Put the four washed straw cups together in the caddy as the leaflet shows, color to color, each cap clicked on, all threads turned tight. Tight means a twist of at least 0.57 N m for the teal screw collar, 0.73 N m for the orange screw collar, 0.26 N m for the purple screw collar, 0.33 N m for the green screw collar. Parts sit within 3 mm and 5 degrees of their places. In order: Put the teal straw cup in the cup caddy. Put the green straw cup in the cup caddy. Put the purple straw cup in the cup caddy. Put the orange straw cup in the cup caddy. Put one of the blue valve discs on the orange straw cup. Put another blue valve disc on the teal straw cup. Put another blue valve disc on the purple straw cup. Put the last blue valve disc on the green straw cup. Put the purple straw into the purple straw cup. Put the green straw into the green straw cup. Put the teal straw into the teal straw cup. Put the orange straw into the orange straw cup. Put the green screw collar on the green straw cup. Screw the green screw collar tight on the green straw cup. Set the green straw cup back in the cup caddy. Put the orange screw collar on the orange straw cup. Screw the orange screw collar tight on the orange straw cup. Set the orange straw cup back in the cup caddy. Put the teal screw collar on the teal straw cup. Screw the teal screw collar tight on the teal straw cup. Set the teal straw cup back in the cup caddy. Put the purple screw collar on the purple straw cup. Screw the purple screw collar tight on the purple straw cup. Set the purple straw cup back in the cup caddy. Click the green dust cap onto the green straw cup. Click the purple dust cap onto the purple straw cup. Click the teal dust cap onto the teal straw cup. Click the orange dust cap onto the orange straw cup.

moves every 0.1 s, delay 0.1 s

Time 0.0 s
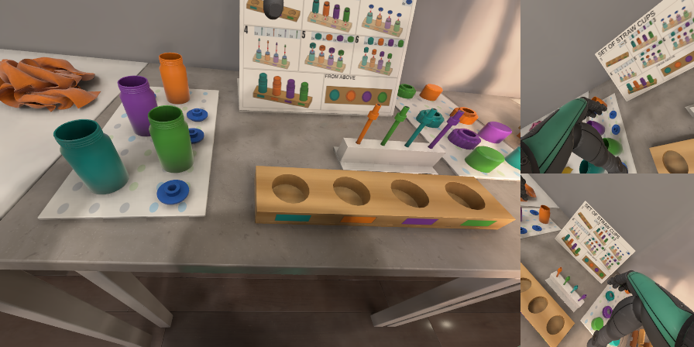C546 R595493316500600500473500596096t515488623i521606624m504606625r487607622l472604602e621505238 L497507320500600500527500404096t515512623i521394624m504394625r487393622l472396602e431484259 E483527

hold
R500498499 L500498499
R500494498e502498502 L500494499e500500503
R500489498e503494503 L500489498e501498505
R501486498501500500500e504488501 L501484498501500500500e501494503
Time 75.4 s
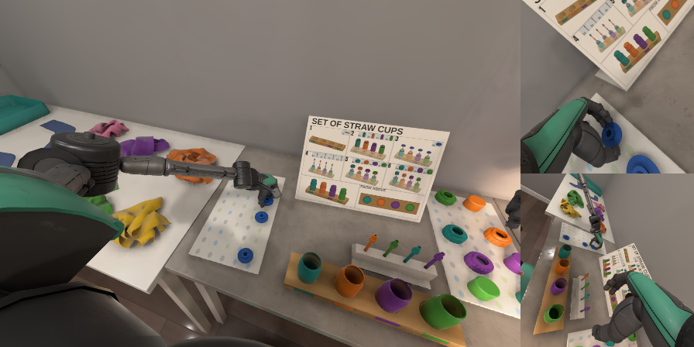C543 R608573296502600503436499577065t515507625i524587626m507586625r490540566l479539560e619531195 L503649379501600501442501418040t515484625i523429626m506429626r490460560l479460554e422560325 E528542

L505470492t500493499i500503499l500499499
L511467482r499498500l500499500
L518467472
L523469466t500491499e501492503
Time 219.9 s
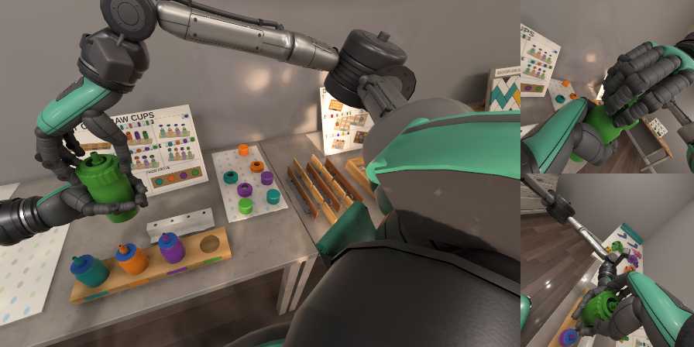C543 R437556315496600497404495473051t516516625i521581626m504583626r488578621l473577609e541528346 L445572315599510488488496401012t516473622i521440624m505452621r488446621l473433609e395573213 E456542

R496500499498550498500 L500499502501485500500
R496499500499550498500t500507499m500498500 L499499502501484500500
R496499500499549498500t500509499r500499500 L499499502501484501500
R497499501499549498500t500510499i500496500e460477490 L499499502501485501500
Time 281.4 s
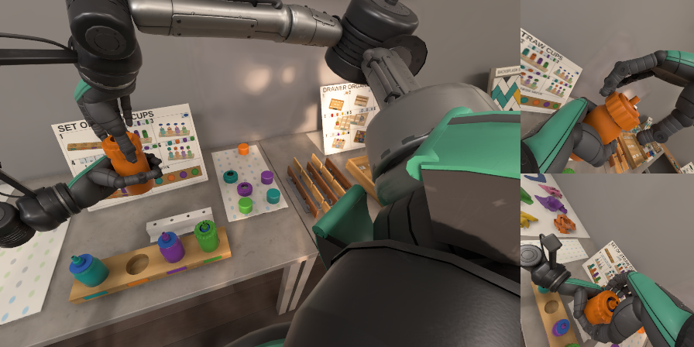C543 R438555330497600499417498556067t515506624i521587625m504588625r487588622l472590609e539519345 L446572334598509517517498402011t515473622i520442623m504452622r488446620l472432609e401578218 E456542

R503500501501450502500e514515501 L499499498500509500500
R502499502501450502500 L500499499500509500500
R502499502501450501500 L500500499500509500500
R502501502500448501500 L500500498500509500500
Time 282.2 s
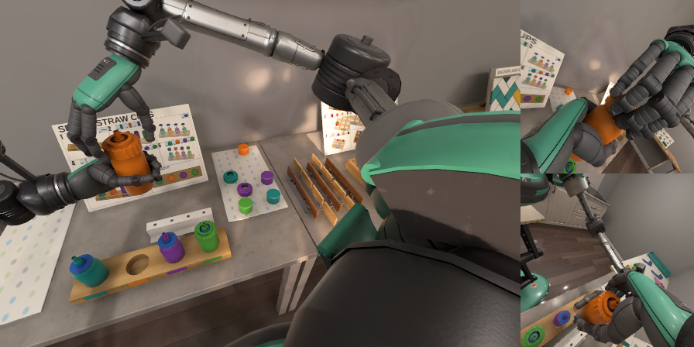C543 R440555331496600498442496418067t515506624i521587625m504588625r487588622l472590609e532531346 L446572331599509489490497401012t515474622i521442624m504452622r488445620l472432609e404575229 E456542

R500500502502450500500t500505500i500495500m500496500r500496500l500494500 L500500498499509500500
R500499501502457500500t500506500m500495500r500495500 L500499498500507500500
R500499500501469500500i500495500m500495500r500495500l500495500 L500499498501506501500
R500500500501484499500t500505500i500495500m500495500r500495500l500497500 L501499499
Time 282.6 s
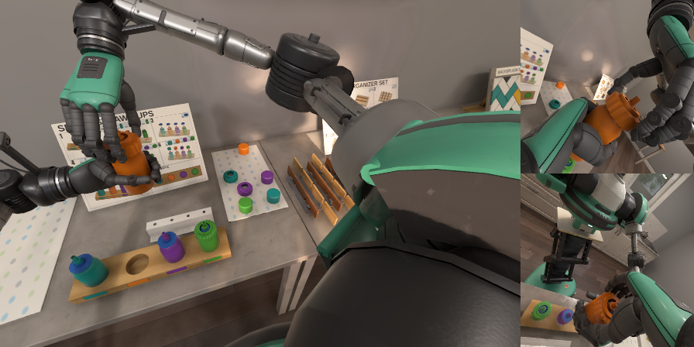C543 R440555332496600496517497402058t515511624i521583625m504584625r487584622l472584609e510529341 L446571330597508475475497403012t515474622i521442624m504452622r488445620l472432609e407572236 E456542

Rt500506500m500498500r500496500l500498500
Rt501516498i500492499m500496499r500494500l500496500
Rt501524496i500488499m500493499
R500499500t501519497i500491499m500494499
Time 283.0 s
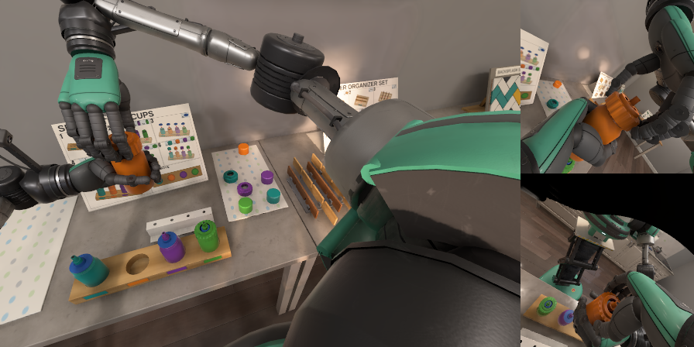C543 R440555333497600497525497403051t516514624i521579625m504582625r487579622l472581609e508529341 L446571330596509473474497404012t515474622i521442624m504452622r488445620l472432609e407571237 E456542

Rt500516498m500492499r500497500l500497500
R500499499500505500500t500511498i499493499m500494499r500498500 L500500500499499500500
R501500498500518500500t500508499i499495499m500495499 L500500500499496500500
R501500498499532500500t500506500i499497500m500496500e532502511 L501500501500494500500
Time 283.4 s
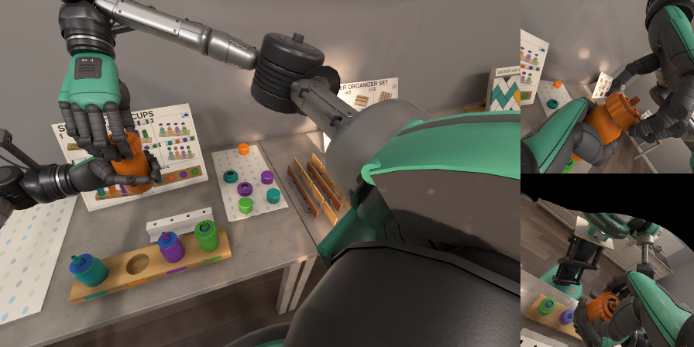C543 R440555333497600497519498402050t515515624i521578625m504581625r487577622l472577609e512530342 L446571330596509475475496403012t514474622i521442624m504452622r488445620l472432609e407572235 E456542

R502499498499543500500t500505500i500498500m500497500 L501499501500492500500
R502498498499549499500t501504500i500499500 L501499501500491500500
R501500497498552499500m500498500e550500507 L501501501500490500500e492507484
R499500497499552499500t501503500r500499500 L500499501501490500500
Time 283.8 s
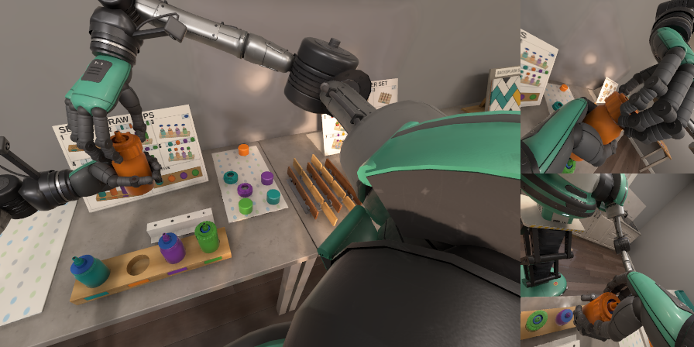C543 R440556331497600498456497410052t515514625i521579625m504582626r487577622l472577609e530531346 L446572331599509486487496401012t515473622i521441624m504452622r488445620l472432609e404575229 E456542

R498500498499552499500 L499500501501490500500
R498499498499552500500m500496499e536488497 L499499501501490501500
R498499499499552500500t500504499 L500499501500490501500i500511497m501501500l500503500
R498500499499552500500 L500499500500490500500
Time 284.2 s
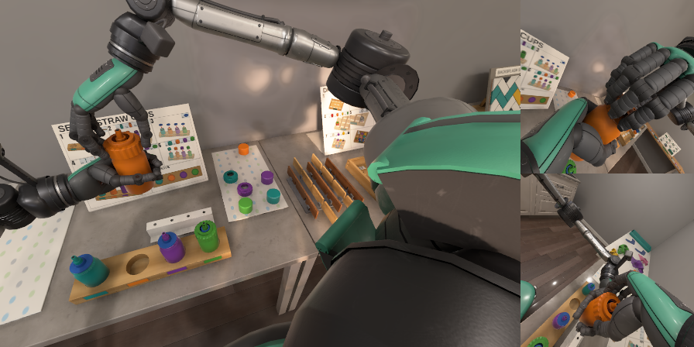C543 R439555330497600499409496458052t515514625i521579625m504582626r487577622l472577609e543527346 L446572332600509499499497400012t515473622i521441624m504452622r488445620l472432609e403576225 E456542

R497500499499552499500t500505499 L499499501501490500500
R497500500499551499500i499497500 L498499501501490500500
R496500501499551499500t500506500 L497500501501489500500
R496500501498552499500t500505500e468477496 L497499502501489500500t502474492l501503500
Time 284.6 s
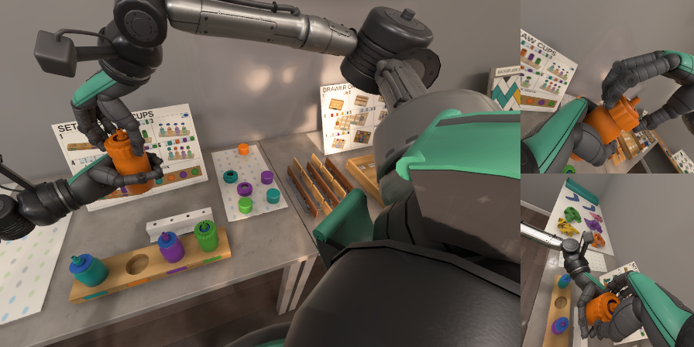C543 R438555330496600499409497542051t515514624i521579625m504582625r487577622l472577609e541519345 L446572334598510515515497401012t515473622i521441624m505451622r488445620l471433609e401578218 E456542

R497500501498552499500i500498500 L498499502500490500500
R498500501499549499500t500503500i500499500m500498500 L498499501500491500500i499512496
R499500501499542499500t500501500m500499500r500499500 L498500501500492500500
R499500501500531499500t500499500i500501500m500501500r500501500l500501500 L498500501500494499500l502504499
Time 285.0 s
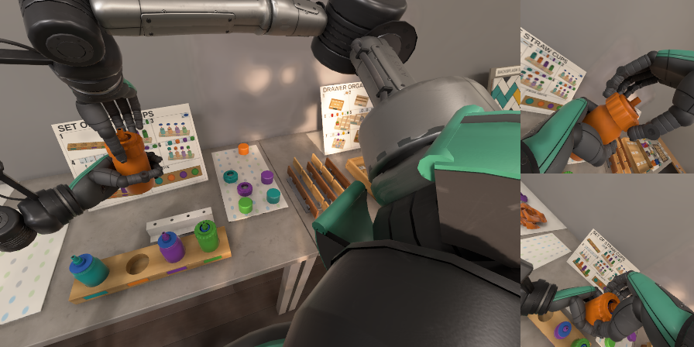C543 R437555331496600499455499589051t515514624i521579625m504582625r487577622l472577609e529513343 L446571335596510527527498404012t515473622i521441624m505451622r488445620l471433609e400578215 E456542

R500500500500516499500t500498500i500501500m500501500r500502500l500502500
R501500499500499499500t500497500i500502500m500502500r500502500l500503500
R502500498500482500500t500497500i500502500m500502500r500503500l500503500e516502504 L501499500499503500500
R503500498500469500500t500493500i499507500m500506500r500509500l500508500 L501499499499506500500
